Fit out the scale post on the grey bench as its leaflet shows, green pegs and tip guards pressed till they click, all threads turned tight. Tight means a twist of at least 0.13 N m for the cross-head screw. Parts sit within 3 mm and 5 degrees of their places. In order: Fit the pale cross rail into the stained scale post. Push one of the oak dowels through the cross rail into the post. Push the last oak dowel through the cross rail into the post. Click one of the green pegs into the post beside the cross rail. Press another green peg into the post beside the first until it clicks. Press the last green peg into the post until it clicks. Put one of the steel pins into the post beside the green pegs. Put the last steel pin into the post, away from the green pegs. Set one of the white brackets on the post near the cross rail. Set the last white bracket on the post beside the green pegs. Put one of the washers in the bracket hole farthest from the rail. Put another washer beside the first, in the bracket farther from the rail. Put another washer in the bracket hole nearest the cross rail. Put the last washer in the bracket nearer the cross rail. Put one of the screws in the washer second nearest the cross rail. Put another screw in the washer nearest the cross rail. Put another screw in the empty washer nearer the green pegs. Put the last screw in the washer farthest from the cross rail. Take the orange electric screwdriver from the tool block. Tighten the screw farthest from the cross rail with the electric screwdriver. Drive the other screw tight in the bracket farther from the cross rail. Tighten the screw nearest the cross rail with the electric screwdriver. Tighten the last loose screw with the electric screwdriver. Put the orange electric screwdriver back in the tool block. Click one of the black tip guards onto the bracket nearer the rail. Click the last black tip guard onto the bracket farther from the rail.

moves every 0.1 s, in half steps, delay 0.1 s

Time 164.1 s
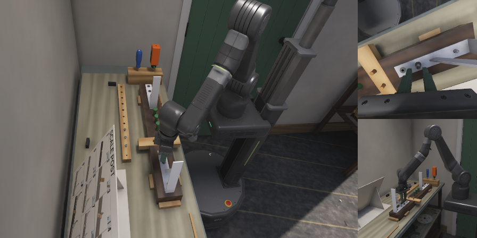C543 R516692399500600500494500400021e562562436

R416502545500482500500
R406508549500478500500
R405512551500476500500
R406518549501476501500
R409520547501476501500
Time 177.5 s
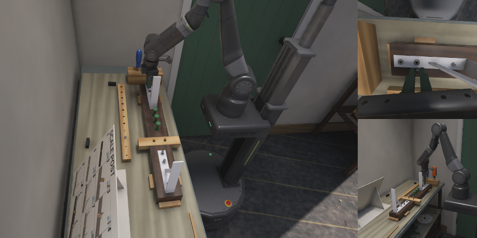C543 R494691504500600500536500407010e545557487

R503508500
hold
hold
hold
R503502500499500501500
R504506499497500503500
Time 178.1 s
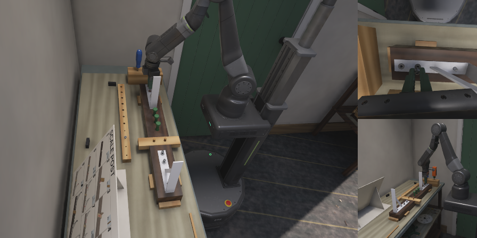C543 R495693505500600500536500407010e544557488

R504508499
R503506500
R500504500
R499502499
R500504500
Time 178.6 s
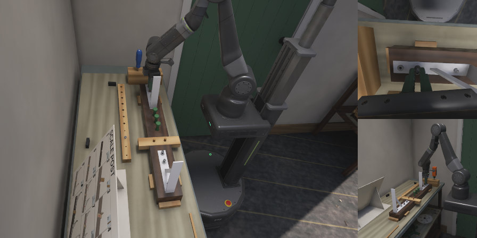C543 R495695505499600499536500407010e542558488

R501506499
R503506500
R503504500500502500500
R503502500500516500500
R500502500500530500500
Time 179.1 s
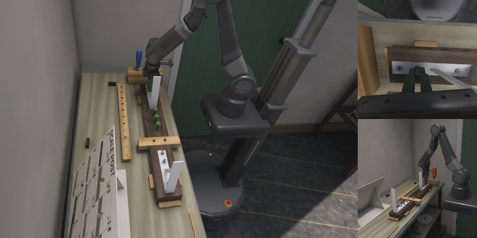C543 R495696505499600499535499406010e541559488

R500502500500538500500
R501502501500540500500
R501500501500540500500
R501500501500536500500
R501496501500522500500
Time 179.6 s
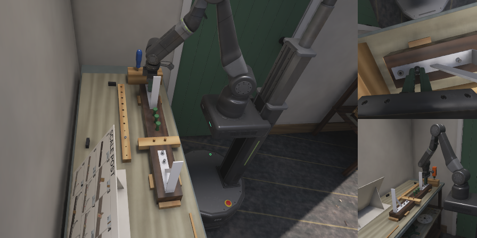C543 R495696505499600499503499400010e541559488

R503494500501508501500
R503492500
hold
hold
hold
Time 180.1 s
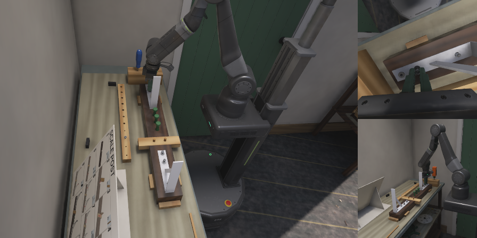C543 R495696505499600500493500400009e542558488

R501496499500500500512
R501504499
hold
hold
hold
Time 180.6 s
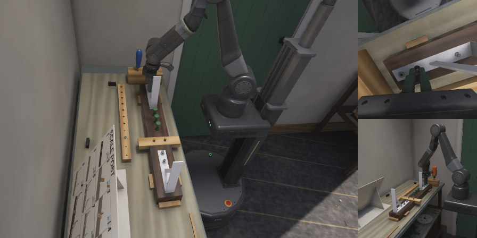C543 R495696505499600500493500400009e542558488

hold
hold
hold
hold
R503488500
R500474497
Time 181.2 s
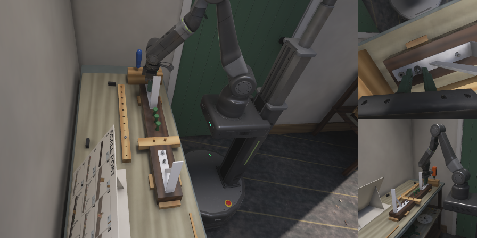C543 R495696505499600500493500400021e542558488

R491458481500496500500
R480446458500492500500
R470446433500490500500
R462452412500488500503
R462464401500488500500
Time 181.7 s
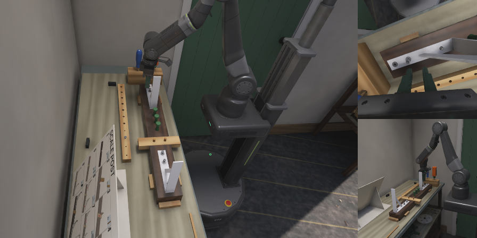C543 R491685497499600500498500400021e549554484

R468476396500486500500
R474490393499486499500
R479502390499488499500
R484514392500488500500
R487524392500486500500
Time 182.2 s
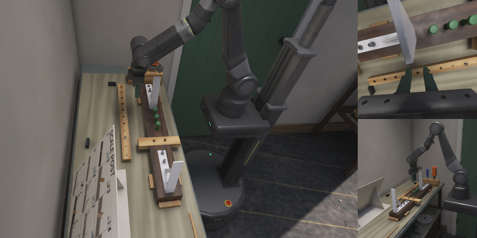C543 R482681466500600500511500401024e547557469

R489534395499486499500
R489540398497488500500
R489546401499490501500
R492550406
R493554422
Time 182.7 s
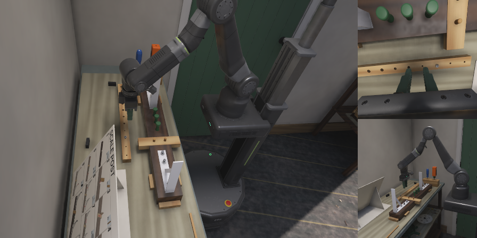C543 R478691438500600501522501402024e540567452

R493554443
R497540473
R499520493
R501506501
hold
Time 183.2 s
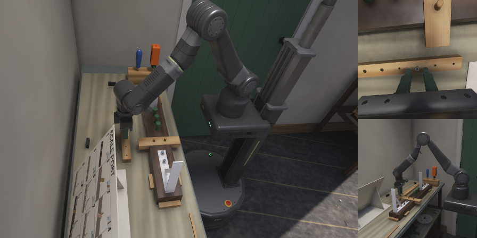C543 R477701427500600500522500402024e535573446

R503500503500498500500
hold
hold
R501506501
R501514501
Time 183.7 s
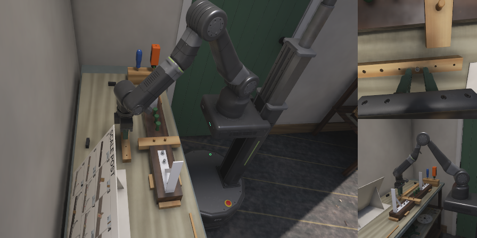C543 R477702427500600500523500403024e535573446

R501516501
R501512501
hold
hold
R501498501499500499475
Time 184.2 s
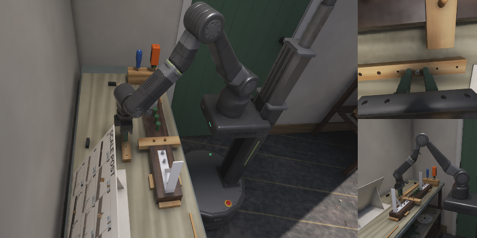C543 R477705427500600500523500403024e534575445

hold
hold
hold
hold
hold
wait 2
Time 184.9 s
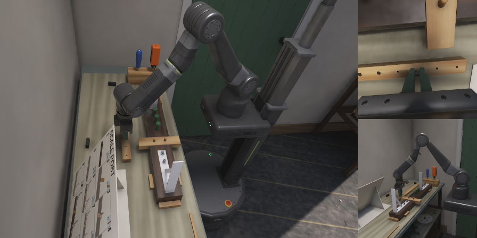C543 R477705427501600500523500403010e533575445

R501484501
R503468506
R501446521
R500432544500496500500
R501430568500494500500
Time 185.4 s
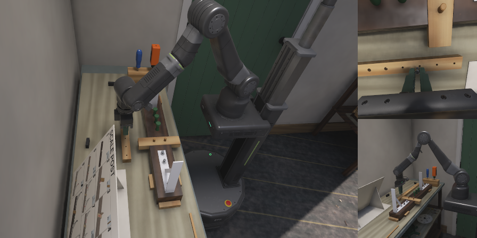C543 R477697430500600500523500403010e536571448

R503436585500494500500
R504446595500494500500
R508456602501492501500
R511466605501492501500
R515474607501494499500
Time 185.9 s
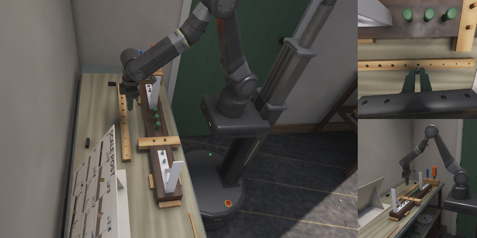C543 R478682454500600499530499404010e544560463

R519484608501494499500
R522492608500494500500
R523498607501494501500
R525504606
R529512604501496499500
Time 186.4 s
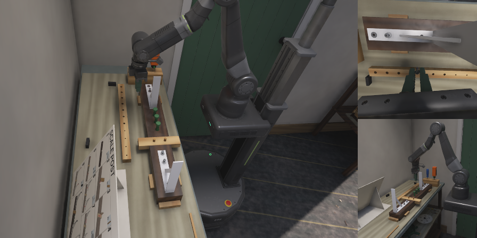C543 R484680486500600499535499406010e548555479

R531520603
R532528601
R532532596
R527536579
R521538557
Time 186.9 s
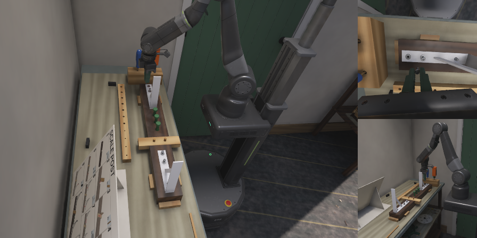C543 R491687510500600499536499407010e546556489

R512530530
R505518509
hold
hold
hold
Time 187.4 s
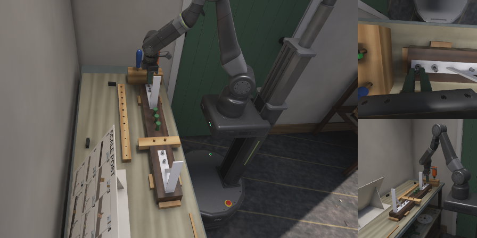C543 R493693515501600500536500407010e542559494

R501500499
hold
R503502497
R504504496
R503506497
R501506499
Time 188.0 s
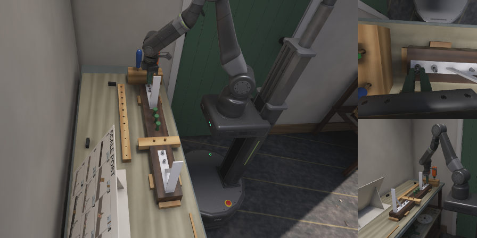C543 R493693515501600500536499407010e541559493

R503506500
hold
R501502499
R501504499
R501506499
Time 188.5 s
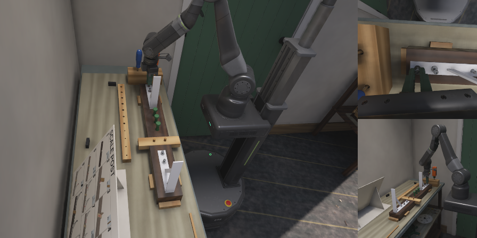C543 R493695515500600500536499407010e540560494

R503506500
R503504500501510501500
R501502499501526501500
R501502499500536500500
R503502500500538500500
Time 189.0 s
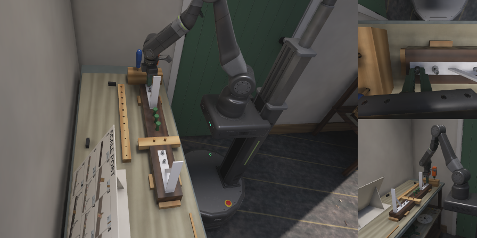C543 R493696515500600500524500403010e539560493

R503502500500538500500
R503502500500540500500
R503500500500532500500
R504496499
R503494500
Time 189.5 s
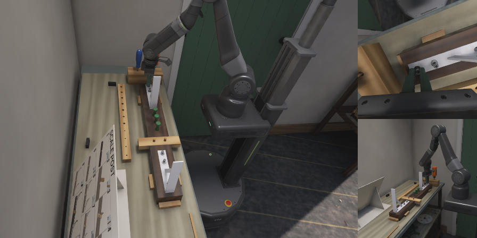C543 R493696515500600500493500400009e539560493

hold
hold
R501496499500500500512
R504500499
hold
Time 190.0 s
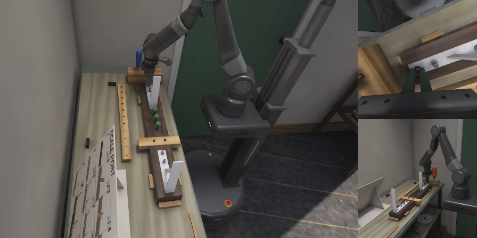C543 R493696515500600500493500400009e539560494

R501500499
hold
hold
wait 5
R503498497
hold
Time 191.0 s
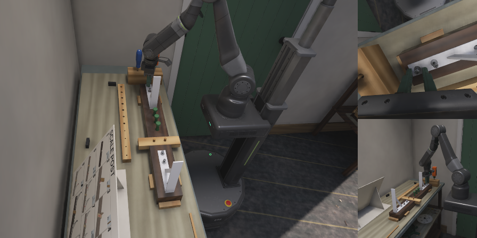C543 R493696515500600500493500400021e539560493

hold
hold
R503488500
R503474500
R504444502500496500500
R506418503500490500540
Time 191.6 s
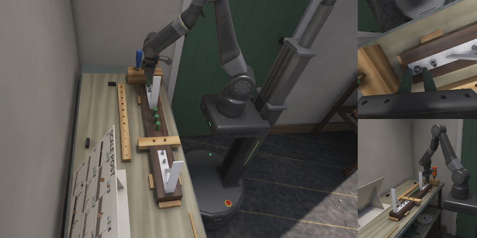C543 R493694515500600500493500400021e541559493

R510400507500486500540
R512396513500486500540
R518398525500486500540
R521402537500486500526
R517412556500486500500
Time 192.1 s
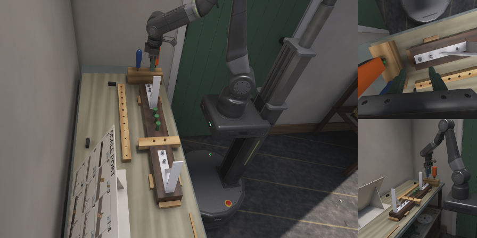C543 R495669518500600500505500400059e561549493

R512426571500484500500
R501444586500484500500
R491462593501486499500
R489486579501490499500
R491504555501492499500
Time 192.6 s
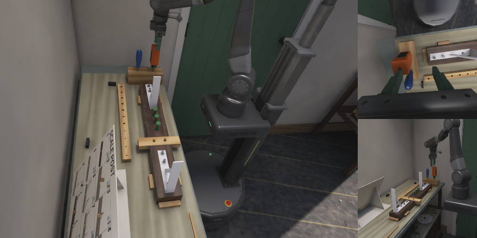C543 R496650540500600500520500402064e566548499

R495512527
R498512507
R501506499
hold
hold
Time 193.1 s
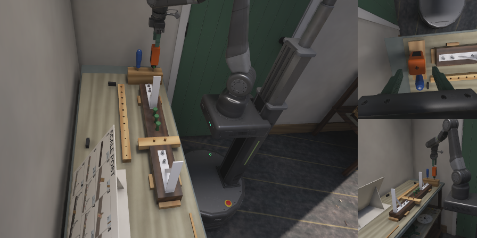C543 R495653546500600500522500402064e563549501

hold
R503516497
R504534499
R503548500
R503552500
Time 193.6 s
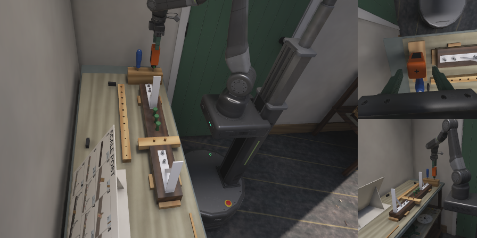C543 R496658546500600500522500402064e562550502

R501550499
R503544497
R501530499
R501520499
hold
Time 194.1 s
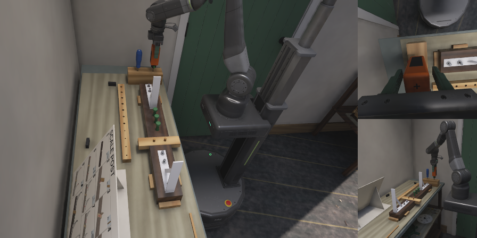C543 R496670546500600500522500402064e555553505

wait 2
R501498499500500500460
R501500499500500500460
R501500499500500500460
hold
R503498497500500500460
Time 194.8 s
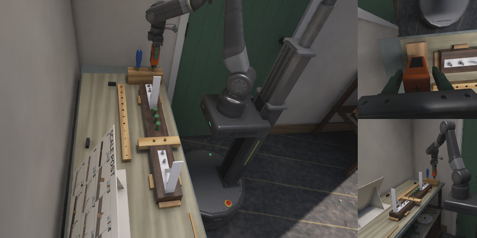C543 R495670546500600500522500402056e554553505

R503498497500500500490
R501498499501500501490
R501498499501500501490
hold
hold
